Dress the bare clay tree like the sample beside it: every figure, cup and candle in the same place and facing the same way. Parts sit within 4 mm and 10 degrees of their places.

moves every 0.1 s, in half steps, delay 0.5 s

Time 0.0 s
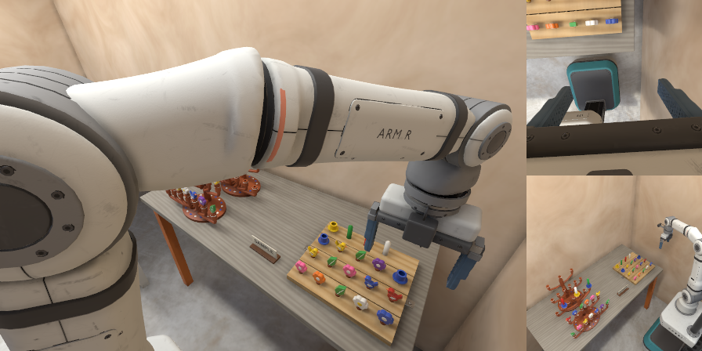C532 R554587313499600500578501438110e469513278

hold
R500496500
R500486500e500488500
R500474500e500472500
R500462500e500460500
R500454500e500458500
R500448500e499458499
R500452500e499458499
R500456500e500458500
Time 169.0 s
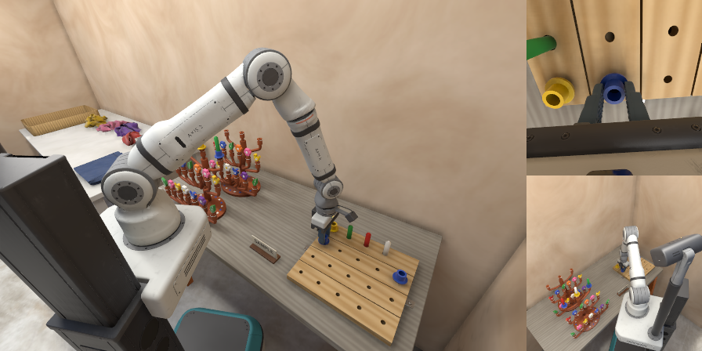C532 R542663396500600500436500423026e501520387

R473440535
R459444557
R448450571
R442456577
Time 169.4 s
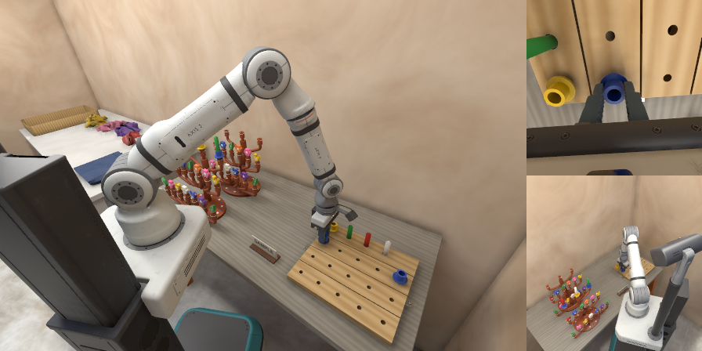C532 R543661397500600500436500423025e500518387

R441458578
R441456578
R441454578502498501500
R442452577
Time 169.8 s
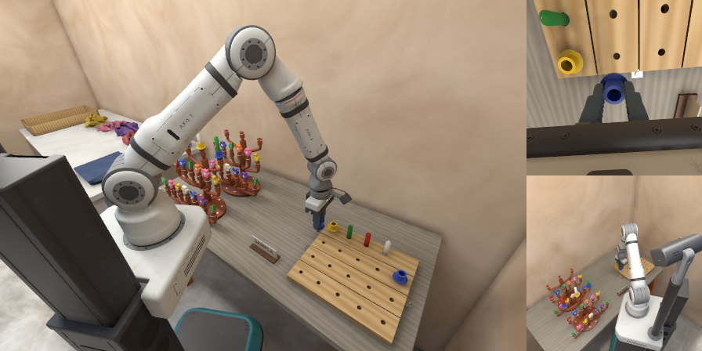C532 R537648404500600500436500423025e491508390

R442452577
R442452577
R442452577
R442452577
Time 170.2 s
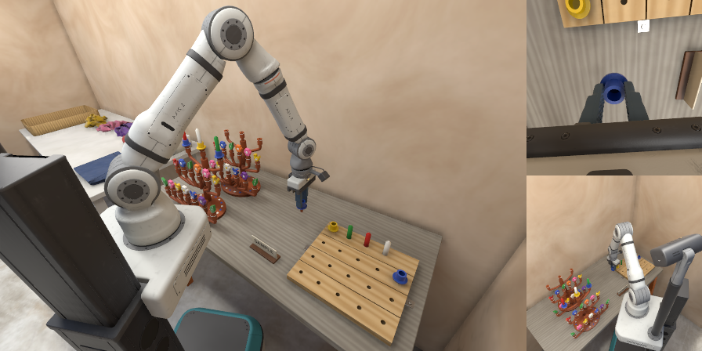C532 R524638421501600499436500423025e480500399

R443454578
R443454578
R443456578502498501500
R442456579
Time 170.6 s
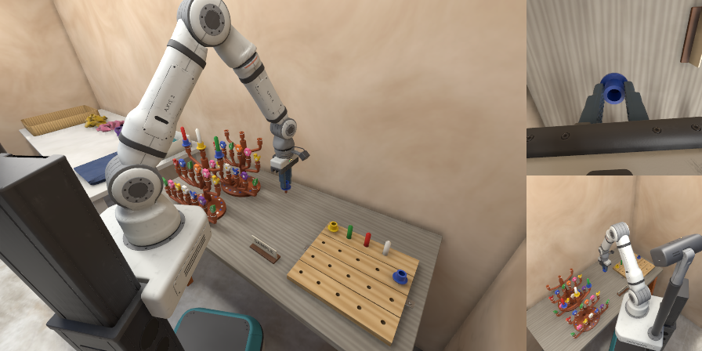C532 R511628438501600500437500423025e467493406

R442456579
R444456580
R444458580
R444460580
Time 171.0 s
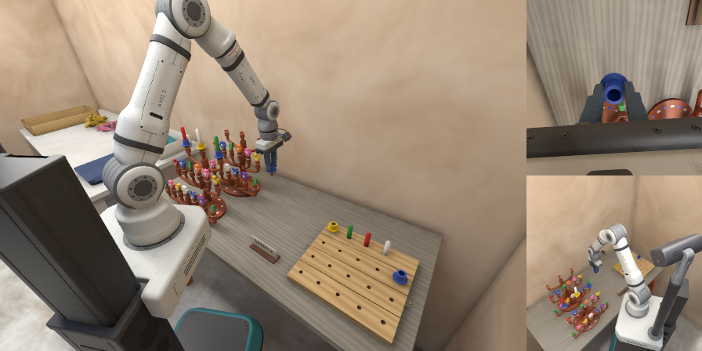C532 R498618454501600500437500423025e455488410

R444462583
R443464585501498503500
R443468585
R445470586
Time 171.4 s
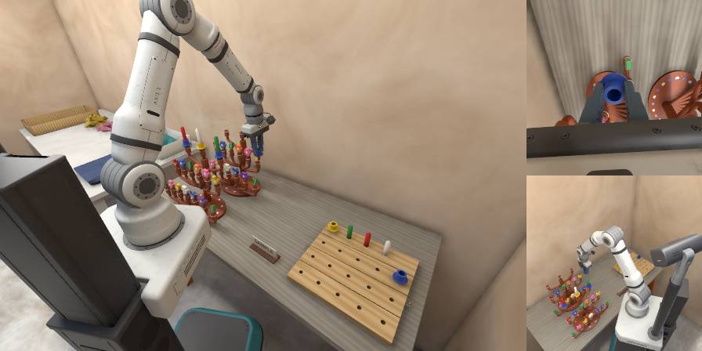C532 R486608472501600500437500422025e446487414

R445468586
R445466586
R446464584
R444462583
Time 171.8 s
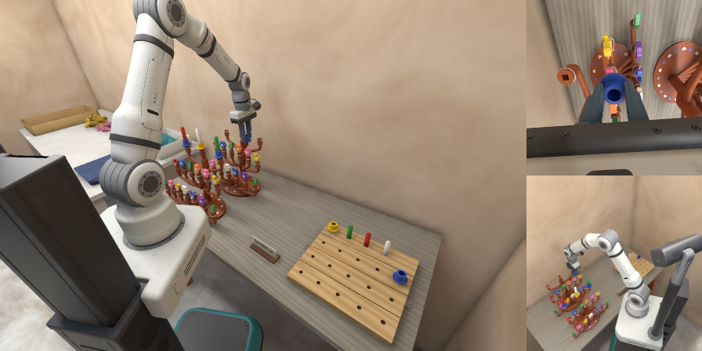C532 R473600490500600500438500422025e440488420

R446462582500498500500
R449470576
R455480566
R469496544
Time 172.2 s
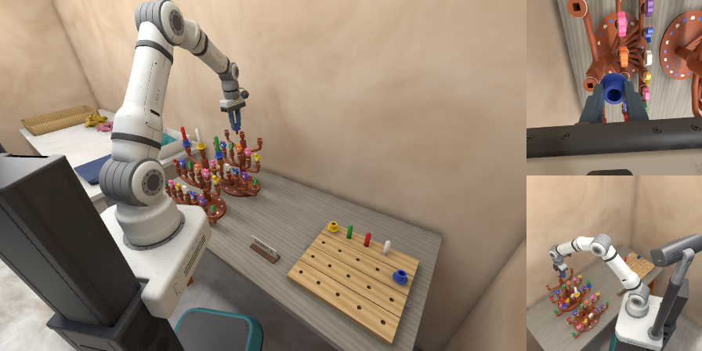C532 R461593509500600500438499422025e436493429

R485510524
R496510507
hold
hold
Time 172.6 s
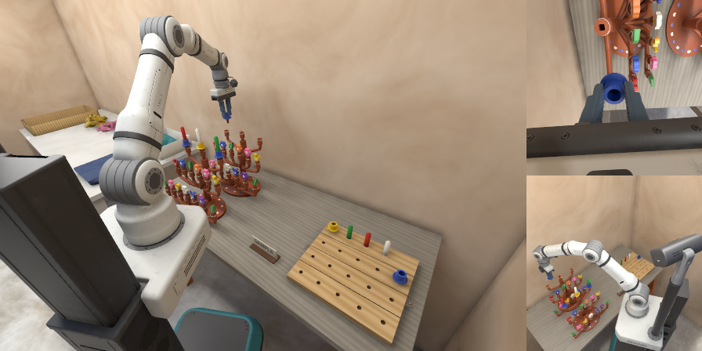C532 R449585527500600499439499421025e431500439

hold
R502514501
R502528501
R501534498
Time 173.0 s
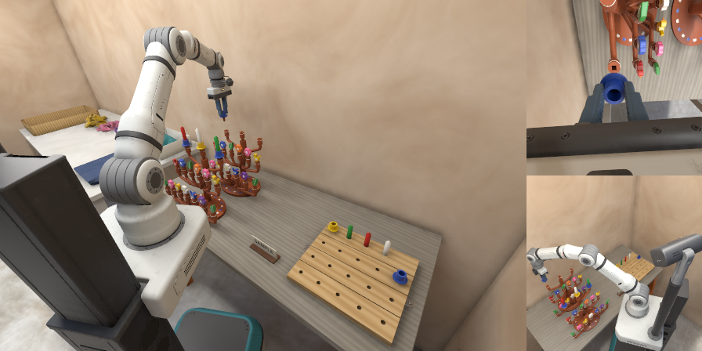C532 R445586533500600499439499421025e429505444

R501534498
R500532500503500499500
R500528500
R500524500500500500500
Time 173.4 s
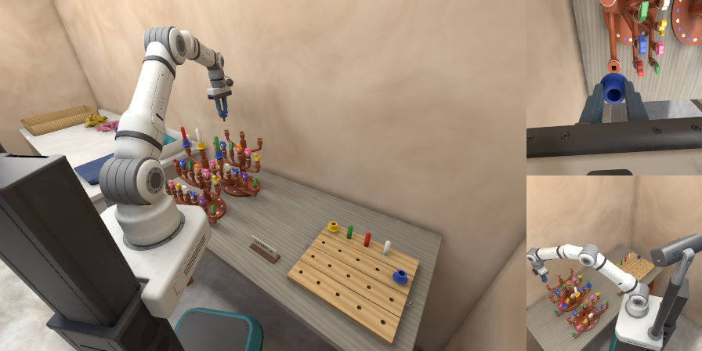C532 R445587533500600500439499421025e430505444

R500524500
R500526500
R499524497
R500512500
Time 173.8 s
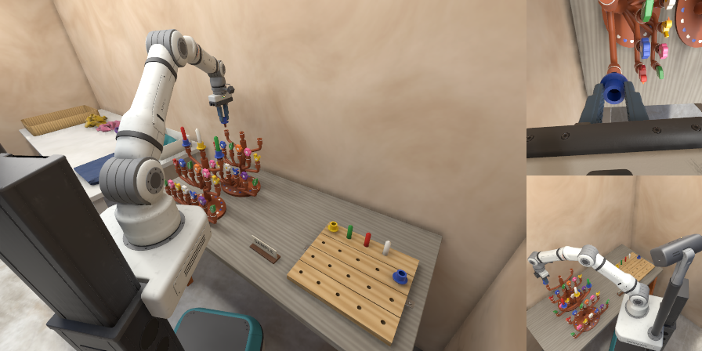C532 R445594533500600500438500421025e430507445

R500504500
hold
hold
R500498500500500500516
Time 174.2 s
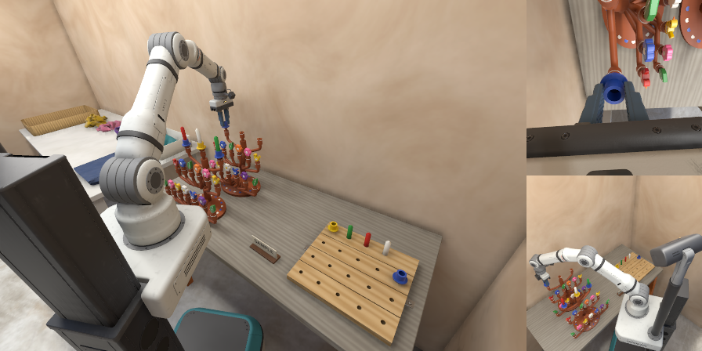C532 R445600533500600500438500421025e430509446

hold
hold
hold
hold
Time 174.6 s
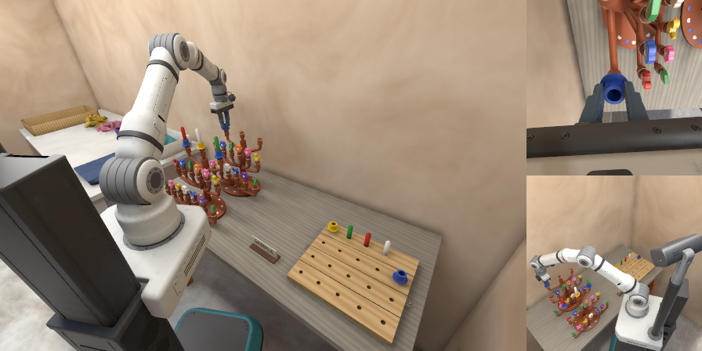C532 R445602533500600500438500421025e430509447

hold
R501496498
R501484498
R500470496
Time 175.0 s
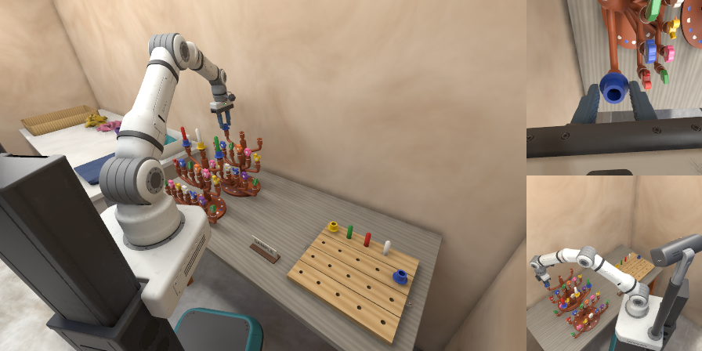C532 R445602533500600500438500421041e430509447

R505466484
R513470465
R525486438
R535502416
R542516408
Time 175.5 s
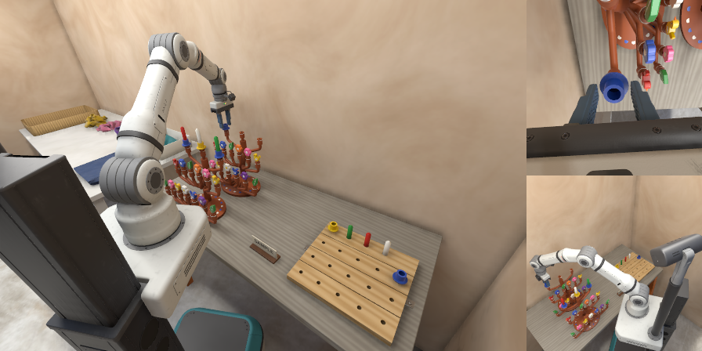C532 R445601533500600500438500421041e430509447

R546522409500500500505
R552526412
R555526414498502499500
R561528420
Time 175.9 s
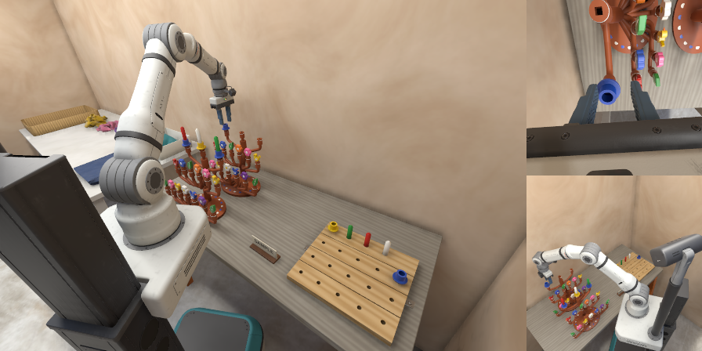C532 R448595526500600500439500421041e431501440

R566530426
R570530428
R571532429
R571534429
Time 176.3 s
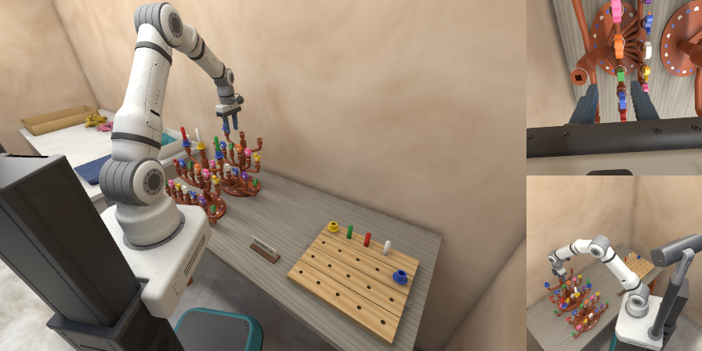C532 R458599506500600501438500421043e435492428

R570536431
R572536432
R572536432500502500500
R570538431
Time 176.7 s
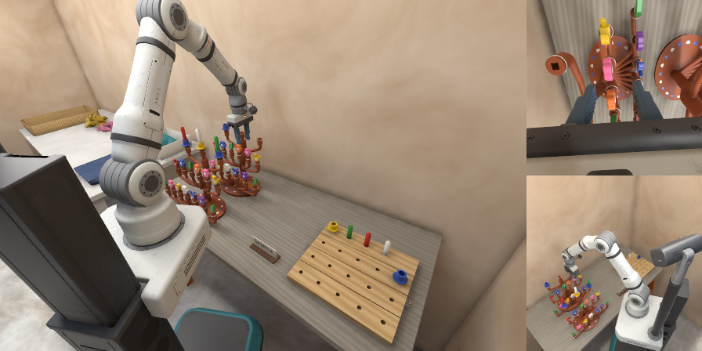C532 R472606489500600500438500422046e441489422

R570538431
R572538432
R571536434
R571538434498502499500
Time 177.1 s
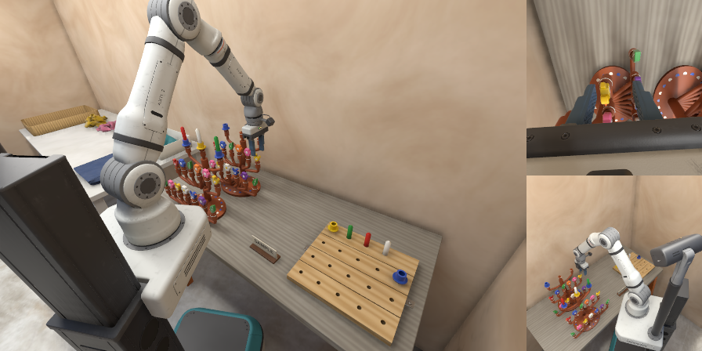C532 R488614474500600500438500422046e450490418

R571538434
R571540434
R571540434
R571540434
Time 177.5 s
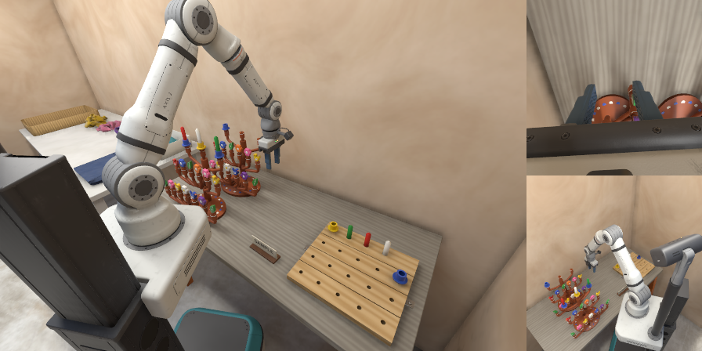C532 R504622459499600501437500422046e461493414

R571540434
R572538432
R570536431499502497500
R570534431
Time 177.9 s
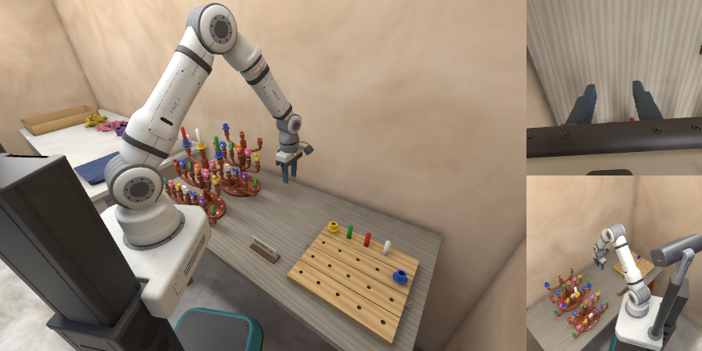C532 R519631444499600500437500423046e472499410

R569534433
R563538438
R552540448
R530534467
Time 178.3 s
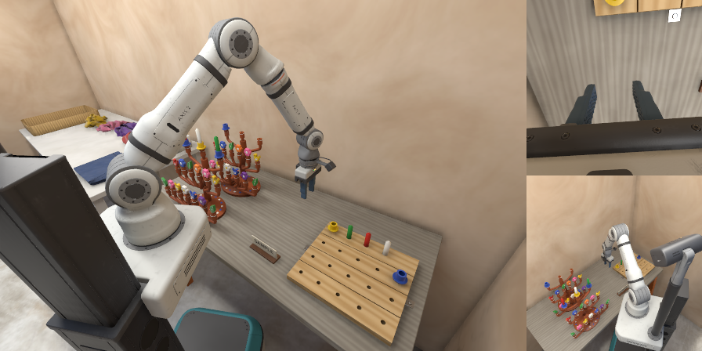C532 R535640430499600500437500423046e485506403

R514526485
R505514496
hold
hold
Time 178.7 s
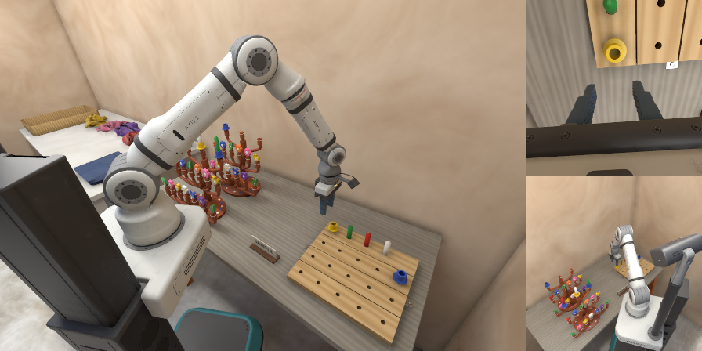C532 R550648415500600501436500423046e495515396

hold
hold
R500520500
R498538499
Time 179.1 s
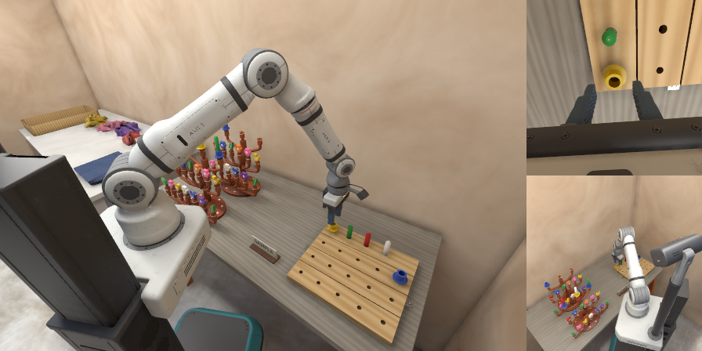C532 R555654411500600500436500423046e499521394

R500542500
R500532500
R500518500
R500506500
hold
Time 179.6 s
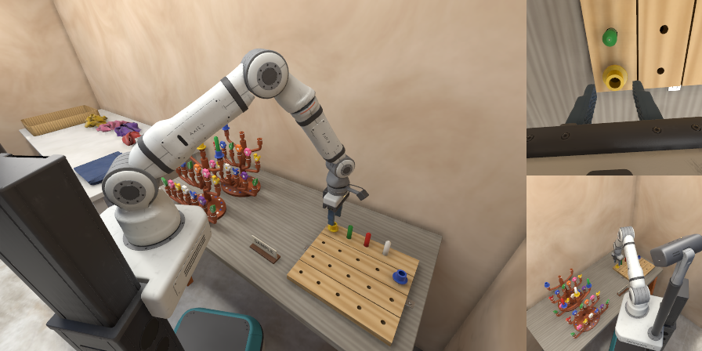C532 R554655411500600500436500423046e500522394

R500500500499500502460
R500500500499500502460
R500500500500500500460
R500498500500500500461
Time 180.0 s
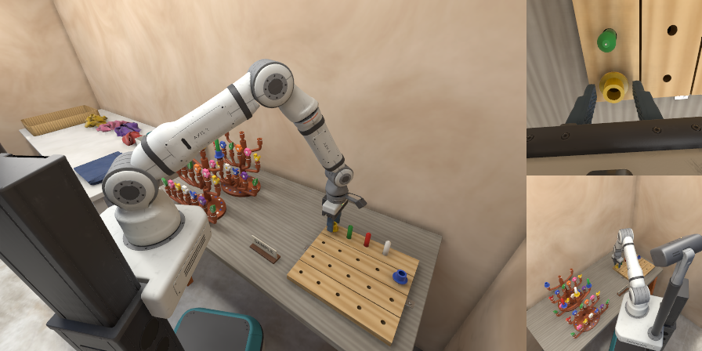C532 R554662411500600500436500423046e503527395

R500498500
hold
R500496500
R498478499
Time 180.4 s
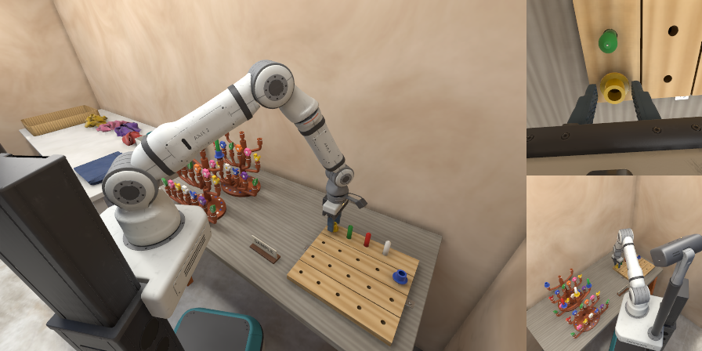C532 R554663411499600500436500423039e503527395

R496456502
R486442515
R472438532
R458440551
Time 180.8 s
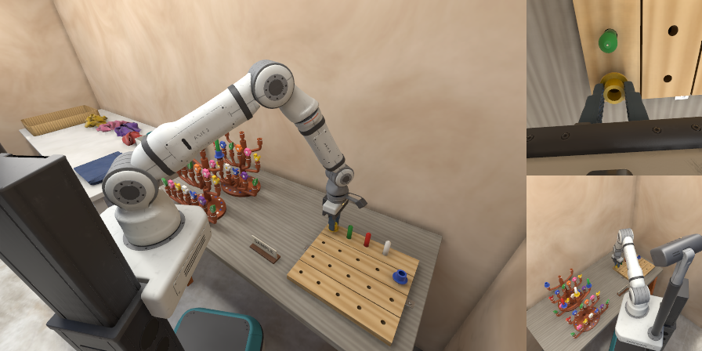C532 R554662411499600500436500423025e503527395

R446446565
R440450571500498500500
R439452573
R439450570
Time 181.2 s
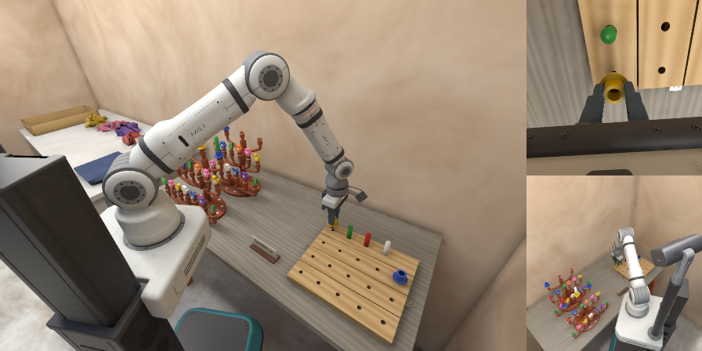C532 R553654412500600500436500423025e499521395

R440448568
R441446569
R441446569
R441446569
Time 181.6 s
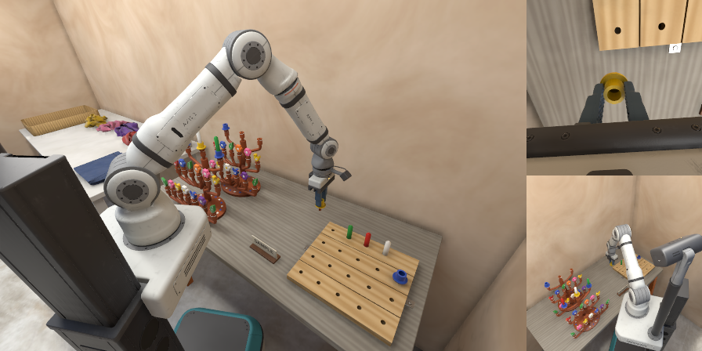C532 R542642425500600500436500423025e489510401

R440448568502498501500
R440450571
R440450571
R441448569
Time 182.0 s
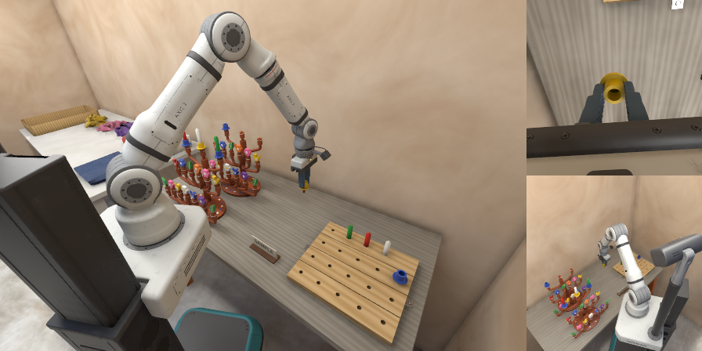C532 R529631441500600499436500423025e477501408

R440448568
R440448568
R441448569
R441450569
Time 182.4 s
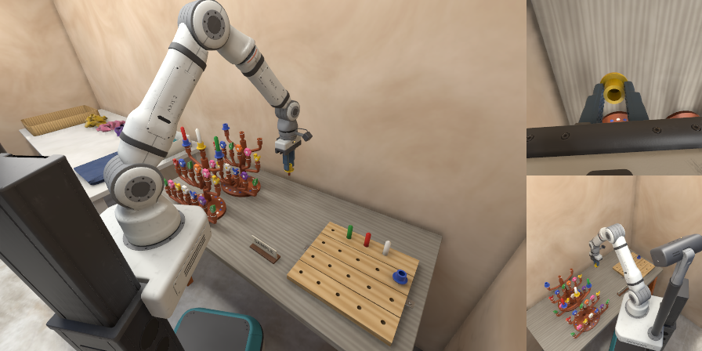C532 R516619456500600500437500422025e465495412

R440450571502498501500
R439452573
R439454573
R439454573
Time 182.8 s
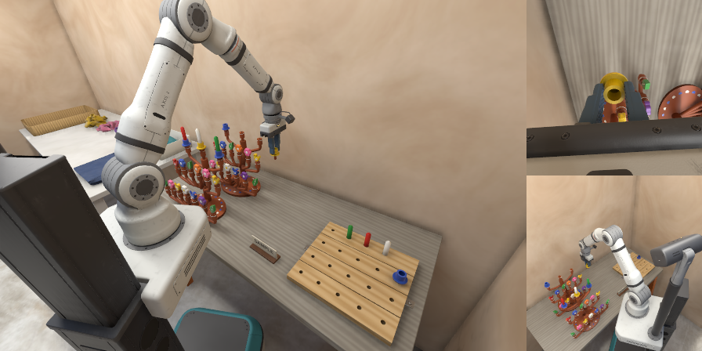C532 R503608471500600500437500422025e455491415

R441454574
R444452573500498500500
R444454573
R447464568
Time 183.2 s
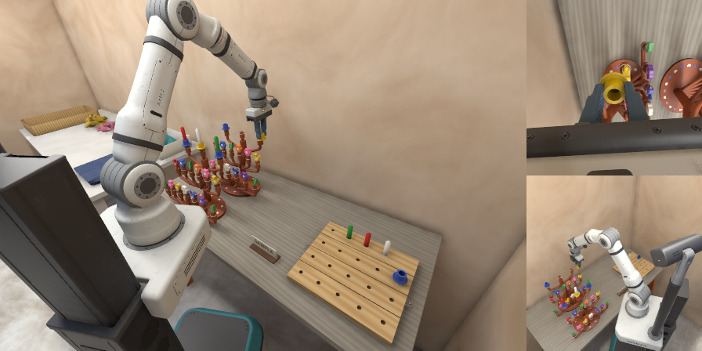C532 R490597487500600500438500422025e447489418

R455476559
R472494539
R485510519
hold
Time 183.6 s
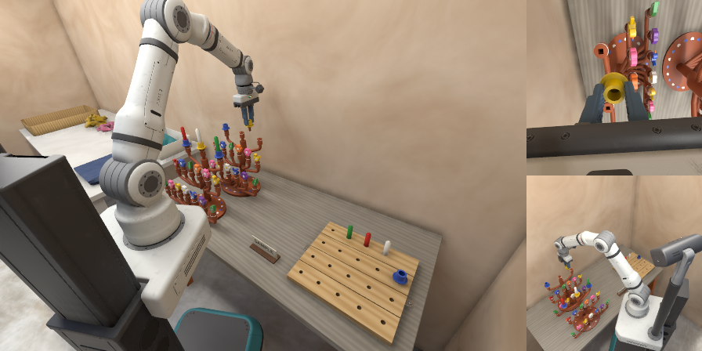C532 R477587503500600500438500421025e441491424

hold
R501500498
hold
R500500500
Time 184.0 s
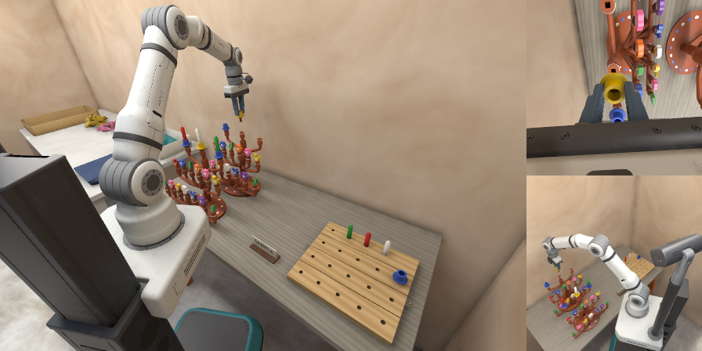C532 R467582516500600500439500421025e438495431

hold
R500506500
R500520500
R500532500
R499536502
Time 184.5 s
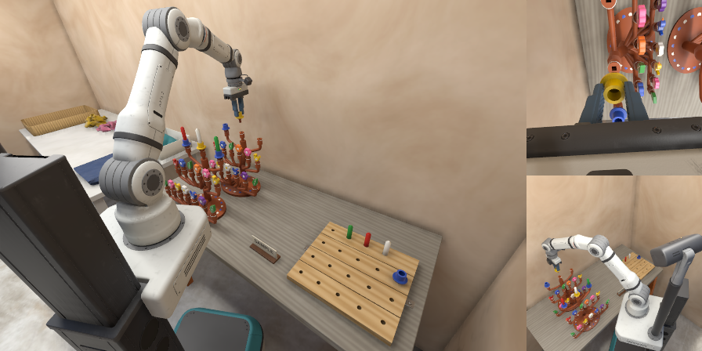C532 R466583516500600500439500421025e438495431

R500532500
R500528500
R500526500
R500526500
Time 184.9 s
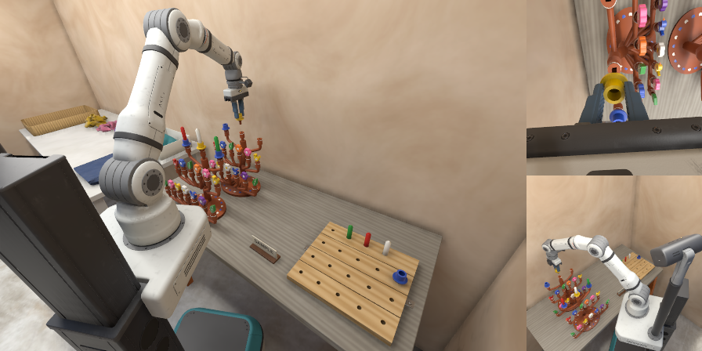C532 R466586516500600500439500421025e438496432

R500524500
R500524500
R500518500
R500508500
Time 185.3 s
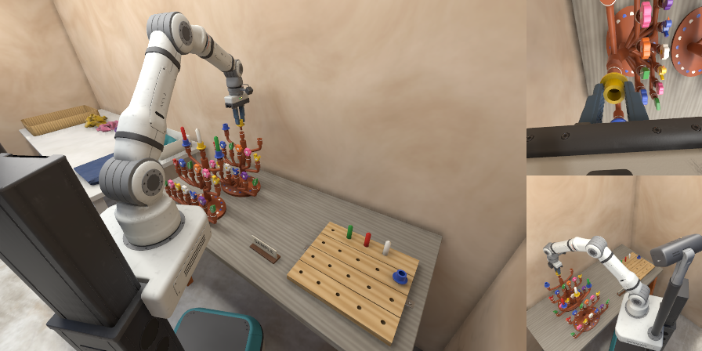C532 R466593516500600500439500421025e439498434

hold
hold
R500500500500500500516
hold
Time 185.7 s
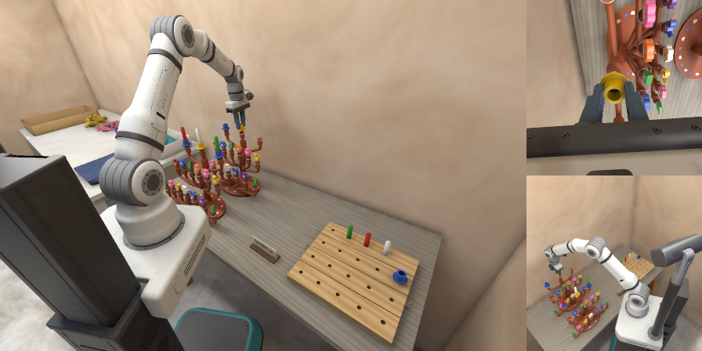C532 R466599517500600500438500421025e439500436

hold
hold
hold
hold
R501490498
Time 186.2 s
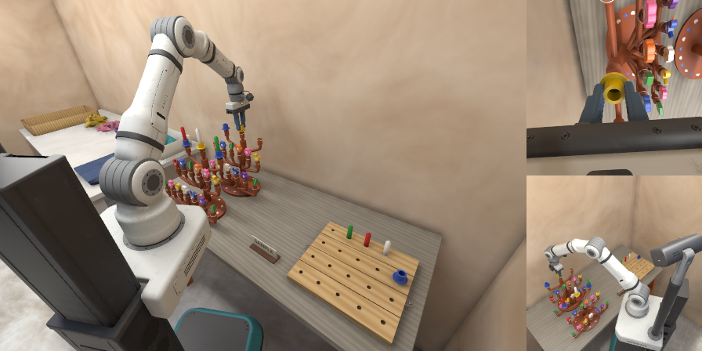C532 R466599517500600500438500421028e439500436

R501476498
R505468492
R515472476
R532486457
R551506435
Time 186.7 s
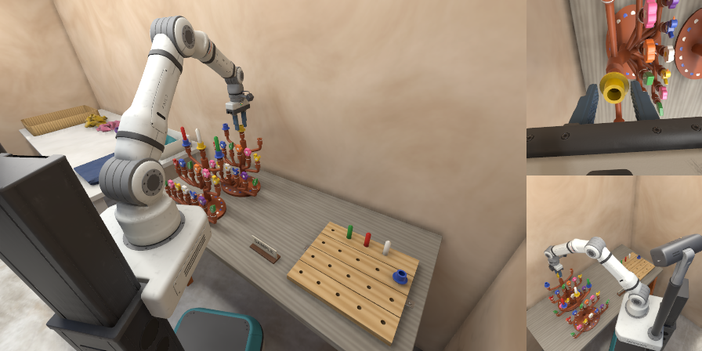C532 R466599517500600500438500421041e439500436

R559520422
R563530417
R564532415500502500505
R564534415
